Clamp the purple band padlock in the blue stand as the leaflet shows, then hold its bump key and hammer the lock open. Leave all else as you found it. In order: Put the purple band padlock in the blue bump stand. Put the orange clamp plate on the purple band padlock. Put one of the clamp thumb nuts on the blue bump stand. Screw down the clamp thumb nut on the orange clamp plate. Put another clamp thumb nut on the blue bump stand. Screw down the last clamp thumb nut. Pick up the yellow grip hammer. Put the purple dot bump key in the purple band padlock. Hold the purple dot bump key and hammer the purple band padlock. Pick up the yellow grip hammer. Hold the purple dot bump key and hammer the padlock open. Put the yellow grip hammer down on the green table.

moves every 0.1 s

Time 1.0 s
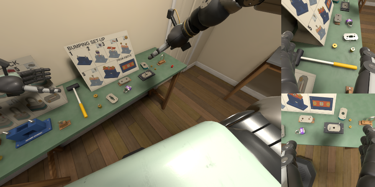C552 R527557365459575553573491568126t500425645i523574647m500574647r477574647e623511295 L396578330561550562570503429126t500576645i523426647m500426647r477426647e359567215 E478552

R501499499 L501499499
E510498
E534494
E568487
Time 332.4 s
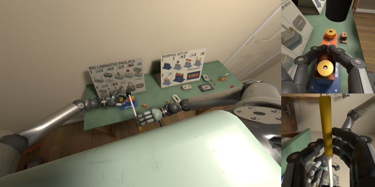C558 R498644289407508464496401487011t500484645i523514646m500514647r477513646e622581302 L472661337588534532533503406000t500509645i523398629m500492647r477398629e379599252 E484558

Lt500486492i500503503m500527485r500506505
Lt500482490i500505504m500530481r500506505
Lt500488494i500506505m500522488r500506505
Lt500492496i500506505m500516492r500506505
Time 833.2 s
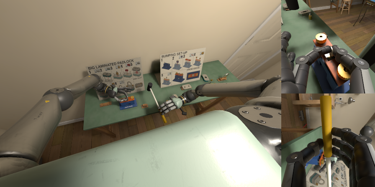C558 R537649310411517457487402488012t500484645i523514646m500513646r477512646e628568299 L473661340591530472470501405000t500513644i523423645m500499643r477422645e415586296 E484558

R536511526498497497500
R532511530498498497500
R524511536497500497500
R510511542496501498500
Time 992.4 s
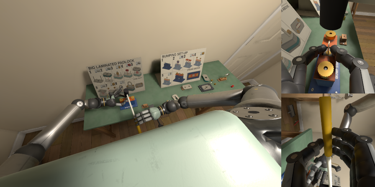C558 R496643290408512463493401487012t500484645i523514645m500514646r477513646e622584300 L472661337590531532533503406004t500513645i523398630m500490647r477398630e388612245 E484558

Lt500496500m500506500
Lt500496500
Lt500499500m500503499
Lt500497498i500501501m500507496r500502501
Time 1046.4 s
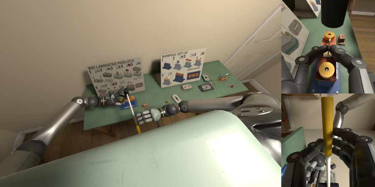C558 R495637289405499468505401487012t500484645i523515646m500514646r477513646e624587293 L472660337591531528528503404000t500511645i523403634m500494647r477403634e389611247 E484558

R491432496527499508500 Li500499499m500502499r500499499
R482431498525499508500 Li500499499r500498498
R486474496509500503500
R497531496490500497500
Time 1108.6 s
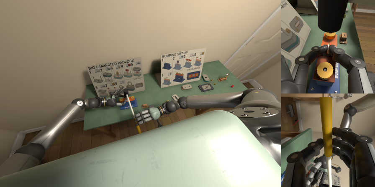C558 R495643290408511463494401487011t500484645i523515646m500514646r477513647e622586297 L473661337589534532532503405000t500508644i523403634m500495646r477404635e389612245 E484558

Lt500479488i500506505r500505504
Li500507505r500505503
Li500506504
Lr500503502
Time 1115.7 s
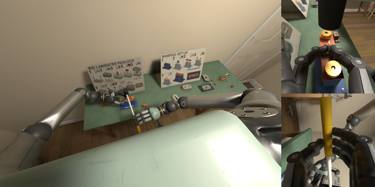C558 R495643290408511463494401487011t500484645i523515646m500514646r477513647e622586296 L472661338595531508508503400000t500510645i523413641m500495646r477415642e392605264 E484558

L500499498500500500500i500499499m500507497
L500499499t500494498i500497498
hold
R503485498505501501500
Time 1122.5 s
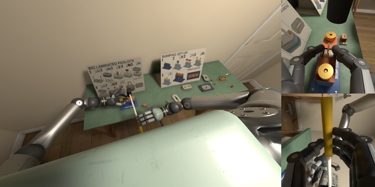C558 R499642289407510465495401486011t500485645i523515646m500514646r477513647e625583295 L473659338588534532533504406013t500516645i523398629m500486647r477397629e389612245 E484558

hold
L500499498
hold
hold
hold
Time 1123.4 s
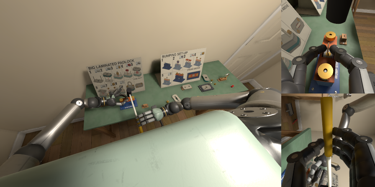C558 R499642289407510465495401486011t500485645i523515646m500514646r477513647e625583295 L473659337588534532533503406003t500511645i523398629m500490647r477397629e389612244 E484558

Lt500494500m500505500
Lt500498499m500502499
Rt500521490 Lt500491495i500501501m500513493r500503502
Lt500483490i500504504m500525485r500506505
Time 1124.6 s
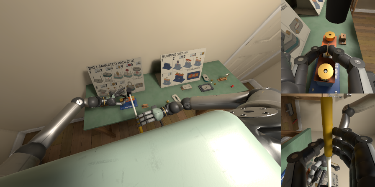C558 R499642289407510465495401486011t500485645i523515646m500514646r477513647e625583295 L473660338589534530530503405000t500507644i523414641m500494645r477415642e389612246 E484558

L499500499500502500500i500505503r500507504
hold
hold
L500501498
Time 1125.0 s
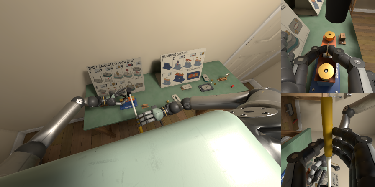C558 R499642289407510465495401486011t500485645i523515646m500514646r477513647e625583295 L473660338590534529529503404000t500507644i523418644m500494645r477421645e389612247 E484558

hold
hold
L500502499
L500503499
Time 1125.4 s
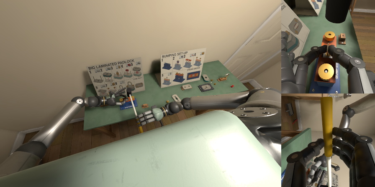C558 R499642289407510465495401486011t500485645i523515646m500514646r477513647e625583295 L473660338590534529529504404000t500507644i523418644m500494645r477421645e389612247 E484558

hold
hold
hold
L499504499
hold
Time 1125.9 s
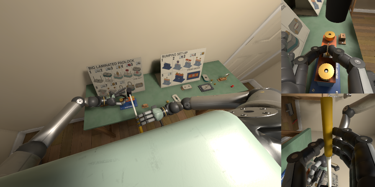C558 R499642289407510465495401486011t500485645i523515646m500514646r477513647e625583296 L473660338590534529529504404000t500507644i523418644m500494645r477421645e389612248 E484558

hold
hold
L500504498
hold
hold
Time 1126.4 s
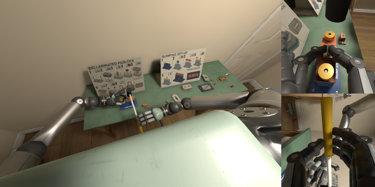C558 R499642289407510465495401486011t500485645i523515646m500514646r477513647e625583296 L473660338590534529529504404000t500507644i523418644m500494645r477421645e389612247 E484558

hold
L499504499
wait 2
L500505499
hold
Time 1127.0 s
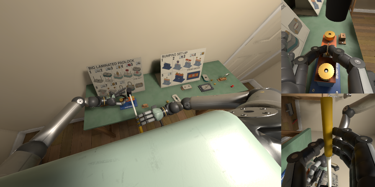C558 R499642289407510465495401486011t500485645i523515646m500514646r477513647e625583296 L473660338590533529529504404000t500507644i523418644m500494645r477421645e389612248 E484558

hold
L499505499
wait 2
Lt500490495m500516492
Lt500501500m500501500
Lm500499500
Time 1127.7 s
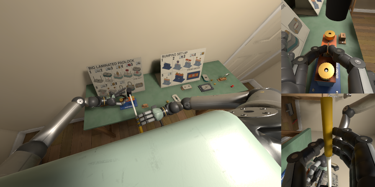C558 R499642289407510465495401486011t500485645i523515646m500514646r477513647e625583296 L473661338590534529529504404000t500508644i523418644m500493646r477421645e389612248 E484558

L500503499
Lt500500499
Lt500501500m500499500
Lt500505500i500499499m500495500r500498499
Rt500520491i500487495m500485493 Lt500507501i500489493m500494500r500488493
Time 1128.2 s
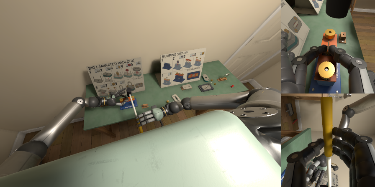C558 R499642289407510465495401486011t500485645i523515646m500514646r477513647e625583295 L473661338590534529529503404001t500510644i523418644m500491646r477421645e389612247 E484558

L500501498t500508501i500484490r500486492
Lt500509502m500497501r500487491
L500499497t500509502i500490492r500488491
L501496497i500494495r500490492
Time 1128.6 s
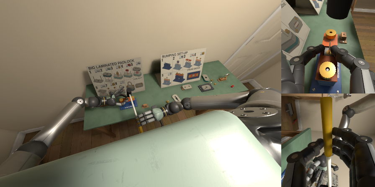C558 R499642289407510465495401486011t500484645i523515646m500514646r477513647e625583295 L473661338589534529529503404011t500515644i523402634m500486647r477405635e389612247 E484558

L501495497t500507502
Lt500501501
Lt500497500i500497497
Lr500499499
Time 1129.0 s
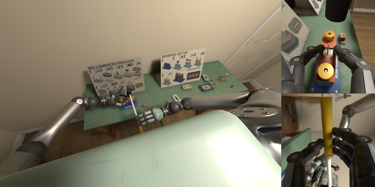C558 R499642289407510465495401486011t500484645i523515646m500514646r477513647e625583295 L473660337589534529529503404016t500519646i523399631m500485647r477398630e389612247 E484558

Lt500497499
Li500497497
hold
L500499499500499500500t500499500
L500499499500497500500
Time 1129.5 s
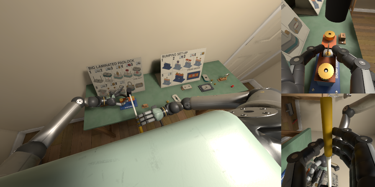C558 R499642289407510465495401486011t500484645i523515646m500514646r477513647e625583295 L473660337589534529530503405013t500516645i523400632m500485647r477398629e389612247 E484558

L499500499500497500500
Rr500491497
hold
L500499499
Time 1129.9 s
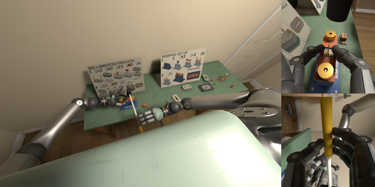C558 R499642289407510465495401486011t500484645i523515646m500514646r477513647e625583295 L473660338589534531532503405012t500516645i523400632m500486647r477398629e389612245 E484558

hold
L500498498
L501497498501499499500
hold
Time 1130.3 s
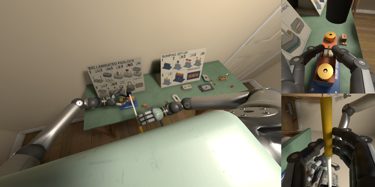C558 R499642289407510465495401486011t500484645i523515646m500514646r477513647e625583295 L473660337589533532533504406012t500516645i523400632m500486647r477398629e389613244 E484558

hold
L500499499
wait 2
L500499498500500501500
L500499498500501501500
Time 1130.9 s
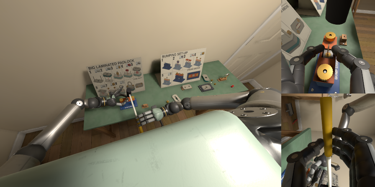C558 R499642289407510465495401486011t500484645i523515646m500514646r477513647e625583295 L473659337588534532533504406012t500516645i523400632m500486647r477398629e389613244 E484558

hold
hold
hold
Lt500498500i500497497m500502500
Lt500495500m500505500
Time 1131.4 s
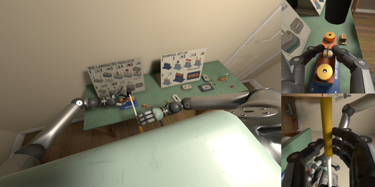C558 R499642289407510465495401486011t500484645i523515646m500514646r477513647e625583295 L473659337589534532532504405012t500516645i523400632m500486647r477398629e389612244 E484558

Lt500495500m500505500
Lt500495500i500497497m500506500
Lt500495500m500506500
Lt500495500m500506500
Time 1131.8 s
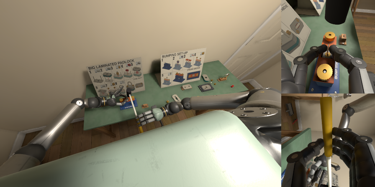C558 R499642289407510465495401486011t500484645i523515646m500514646r477513647e625583295 L473659337589534532532504405001t500510645i523401632m500492647r477398629e389612244 E484558

Lt500496498i500497497m500506497
Lt500489494i500499499m500519489r500504504
Lt500481489i500502502m500529481r500506505
Lt500480488i500505504m500531479r500506505
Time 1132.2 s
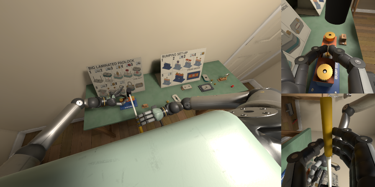C558 R499642289407510465495401486011t500484645i523515646m500514646r477513647e625583295 L473659337589534532532504405000t500508644i523403634m500494646r477400632e389612244 E484558

Lt500479488i500506504m500532479r500506505
Lt500480489i500506504r500506505
Li500506504r500507505
Li500507504
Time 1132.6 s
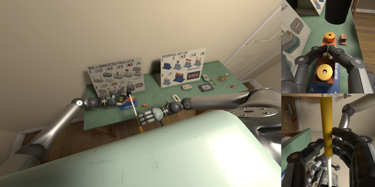C558 R499642289407510465495401486011t500484645i523515646m500514646r477513647e625583295 L473659337589534532532504405000t500507644i523410639m500494646r477408638e389612244 E484558

hold
L498500498i500505503r500504503
Li500505503r500505503
Li500505502r500503502
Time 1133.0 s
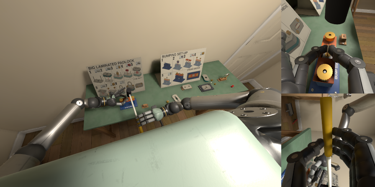C558 R499642289407510465495401486011t500484645i523515646m500514646r477513647e625583295 L473660337589534532532504405000t500507644i523417643m500494646r477413641e389613244 E484558

hold
hold
L498499498499502500500i500502501
L498499498499503500500
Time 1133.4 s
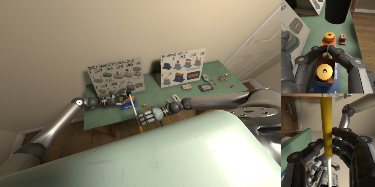C558 R499642289407510465495401486011t500484645i523515646m500514646r477513647e625583295 L473659337589534530531503405000t500507644i523421645m500494646r477414642e389612245 E484558

L498500499500502500500
L498502498
L498505498
L498507498
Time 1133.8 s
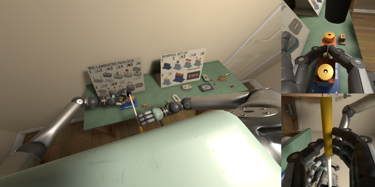C558 R499642289407510465495401486011t500484645i523515646m500514646r477513647e625583295 L473660338590533529530504405000t500507644i523422645m500494646r477414642e389612247 E484558

L498508498
L498509498
L498506498
L498501498
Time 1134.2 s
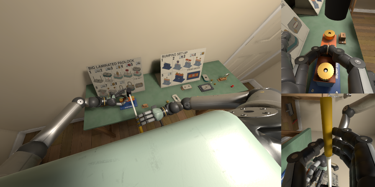C558 R499642289407510465495401486011t500484645i523515646m500514646r477513647e625583295 L473661337590534529529503404000t500507644i523422645m500494646r477414642e389612247 E484558

hold
hold
Lt500485492m500525485
Lt500495498m500509496
Lt500501500m500500501
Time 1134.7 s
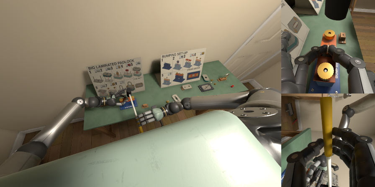C558 R499642289407510465495401486011t500484645i523515646m500514646r477513647e625583295 L473661337589534529530503405000t500508644i523422645m500493647r477414642e389612247 E484558

Lm500499500
Lt500501499
Lm500500499
Lt500503500m500498499
Lt500507500i500492496m500494499r500495496
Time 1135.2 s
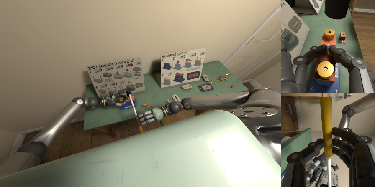C558 R499642289407510465495401486011t500484645i523515646m500514646r477513647e625583295 L473661337589534529530503405001t500510644i523422645m500491647r477414642e389612247 E484558

Lt500508501i500486492r500491494
Lt500508501i500484490m500496500r500487491
Lt500507501i500487491r500490492
Lt500505501i500490493
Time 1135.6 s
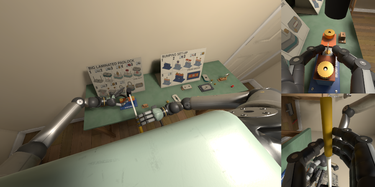C558 R499642289407510465495401486011t500484645i523515646m500514646r477513647e625583295 L473661337589534529530503405014t500518644i523406636m500486646r477403634e389612247 E484558

Li500493495r500496497
Li500494496r500494495
Lt500500501
hold
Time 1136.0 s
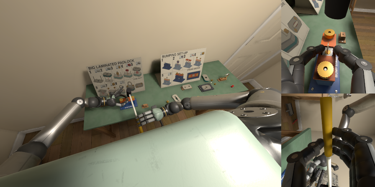C558 R499642289407510465495401486011t500484645i523515646m500514646r477513647e625583295 L473661337589534529530503405016t500520645i523398630m500486646r477399631e389612247 E484558

Lt500499500i500499499
Lt500498500
L500499499t500497500
hold
L500499499500498500500t500497499
L500499499500497500500
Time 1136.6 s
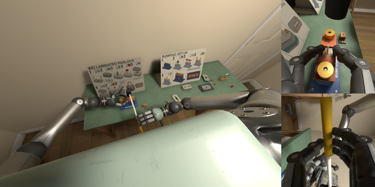C558 R499642289407510465495401486011t500484645i523515646m500514646r477513647e625583295 L473661337589534530531503405014t500518646i523399631m500486646r477398629e389612246 E484558

Lt500498499
hold
hold
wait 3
L501500499
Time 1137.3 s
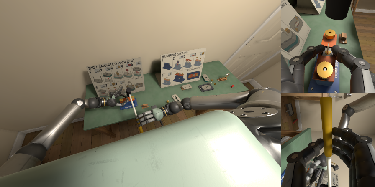C558 R499642289407510465495401486011t500484645i523515646m500514646r477513647e625583295 L473661337589534531532503405012t500516645i523399631m500486646r477398629e389613245 E484558

hold
hold
hold
L498499499501499498500
L496499499502499497500t500500501
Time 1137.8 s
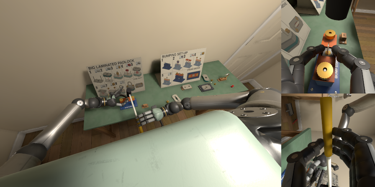C558 R499642289407510465495401486011t500484645i523515646m500514646r477513647e625583295 L473661337589533532533503405012t500516645i523399631m500486646r477398629e390613245 E484558

hold
hold
hold
L501499498500500499500
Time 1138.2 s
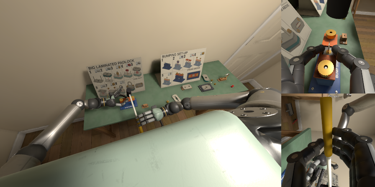C558 R499642289407510465495401486011t500484645i523515646m500514646r477513647e625583295 L472661337589531532533504406012t500516645i523399631m500486646r477398629e390613244 E484558

hold
L501500498500500499500
hold
L500499499
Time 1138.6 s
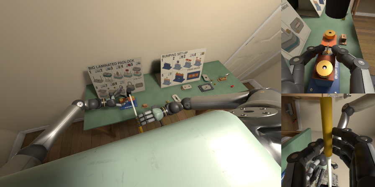C558 R499642289407510465495401486011t500484645i523515646m500514646r477513647e625583295 L472661337590530532533503406012t500516645i523399631m500486646r477398629e390613244 E484558

Lt500500499
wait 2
Lt500496500m500502501
Lm500504500
Lt500496500m500504500
Lt500495500m500505500
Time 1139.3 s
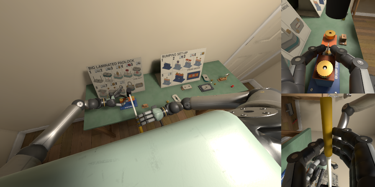C558 R499642289407510465495401486011t500484645i523515646m500514646r477513647e625583295 L472661337590530532533503406006t500513645i523399631m500489646r477398629e390613244 E484558

Lt500495500m500504500
Lt500495500m500505500
Lt500499500m500501500
Lt500493496i500501500m500513494r500501501
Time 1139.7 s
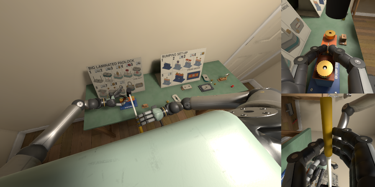C558 R499642289407510465495401486011t500484645i523515646m500514646r477513647e625583295 L472661337590530532533503406000t500509645i523399631m500492647r477398629e390613244 E484558

Lt500485491i500503502m500525485r500504504
Lt500479488i500506505m500532479r500507506
Li500505504m500530480r500507506
Li500504503m500531480r500507505
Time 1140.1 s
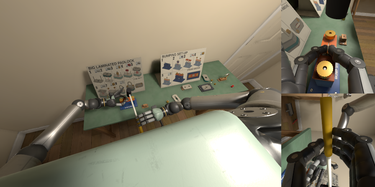C558 R499642289407510465495401486011t500484645i523515646m500514646r477513647e625583295 L473661337590530532533503406000t500507644i523406637m500494646r477403634e390613244 E484558

Li500504502r500507505
Li500503502
Lr500506504
hold
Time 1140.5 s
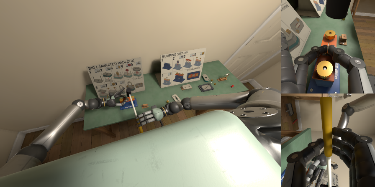C558 R499642289407510465495401486011t500484645i523515646m500514646r477513647e625583295 L473661337590530532533503406000t500507644i523413641m500494646r477411640e390613244 E484558

hold
hold
hold
L498499498
hold
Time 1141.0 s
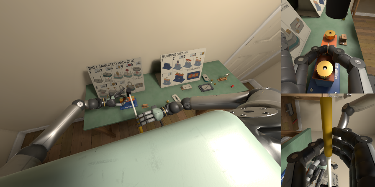C558 R499642289407510465495401486011t500484645i523515646m500514646r477513647e625583295 L472661337590530532533503406000t500507644i523413641m500494646r477414642e390613244 E484558

hold
hold
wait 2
L499499499500505500500
L498499500500509500500
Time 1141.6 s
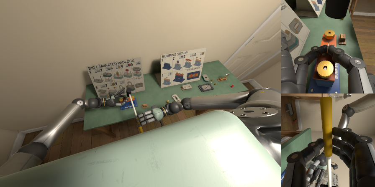C558 R499642289407510465495401486011t500484645i523515646m500514646r477513647e625583295 L472661337591530528528503404000t500507644i523413641m500494646r477414642e390613246 E484558

hold
L499499499500502500500
hold
hold
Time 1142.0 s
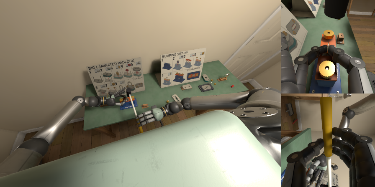C558 R499642289407510465495401486011t500484645i523515646m500514646r477513647e625583295 L472661337592530525525503403000t500507644i523413641m500494646r477414642e390611250 E484558

L498499499500503500500
L498499500500505500500
hold
hold
